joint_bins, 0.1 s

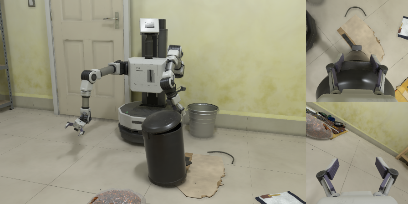R joints 91 14 85 159 -79 -28, 716 -330 262, 99 11 -8, 14 -85 50, 96. L joints 122 6 69 -24 -74 -35, 598 373 425, -35 32 -88, 66 75 1, 72. Torso joints 99. Camera 2243 674 930, -93 -27 -25, -28 96 1

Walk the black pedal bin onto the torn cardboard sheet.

128 128 128 128 128 128 255 129 134 141 123 145 131 167 128
